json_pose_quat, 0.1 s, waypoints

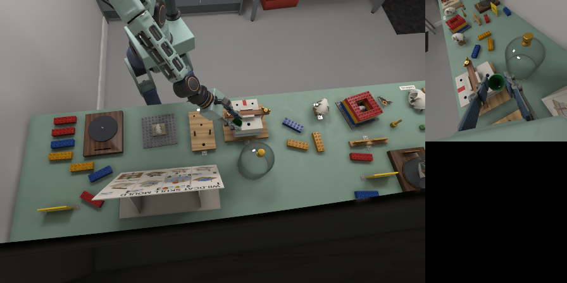R 582 91 174, 42 53 -73, 78 -62 0, 41. Base. Camera 879 -228 1028, -30 21 -93, 51 86 3
{"arm": {"position": [0.582, 0.091, 0.174], "rotation": [0.160, -0.839, -0.402, -0.330], "gripper": 0.041}, "base": [0.000, 0.000, 0.000]}

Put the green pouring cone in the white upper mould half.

{"arm": {"position": [0.589, 0.145, 0.176], "rotation": [0.161, -0.838, -0.402, -0.332], "gripper": 0.039}}
